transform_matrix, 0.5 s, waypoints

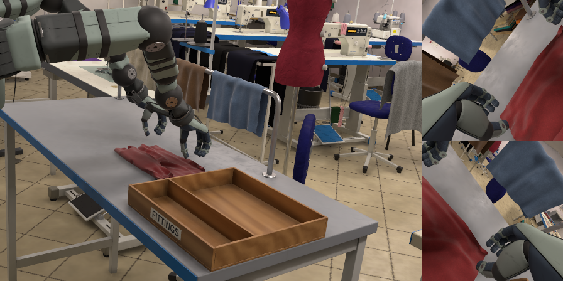R 613 -114 876, 4 1 -100, 100 7 4, 27, tips 12 20 104, 18 59 105, 3 59 105, -11 59 102. L 614 92 875, 0 -1 -100, -100 8 0, 26, tips 12 -20 104, 17 -58 105, 3 -58 105, -11 -59 102. Base. Camera -221 -1243 1354, 59 75 -30, 80 -60 9
right matrix: -0.074 0.996 0.041 0.613 0.997 0.074 0.006 -0.114 0.003 0.042 -0.999 0.876; gripper: 0.027; thumb: 0.012 0.020 0.104; index: 0.018 0.059 0.105; middle: 0.003 0.059 0.105; ring: -0.011 0.059 0.102
left matrix: -0.076 -0.997 0.000 0.614 -0.997 0.076 -0.007 0.092 0.007 0.000 -1.000 0.875; gripper: 0.026; thumb: 0.012 -0.020 0.104; index: 0.017 -0.058 0.105; middle: 0.003 -0.058 0.105; ring: -0.011 -0.059 0.102
base: 0.000 0.000 0.000

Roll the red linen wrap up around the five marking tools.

right matrix: -0.074 0.997 0.034 0.618 0.997 0.074 0.006 -0.115 0.003 0.034 -0.999 0.872; middle: 0.003 0.058 0.105
left matrix: -0.076 -0.997 -0.007 0.619 -0.997 0.076 -0.007 0.091 0.008 0.007 -1.000 0.871; gripper: 0.025; middle: 0.003 -0.059 0.105; ring: -0.010 -0.059 0.102
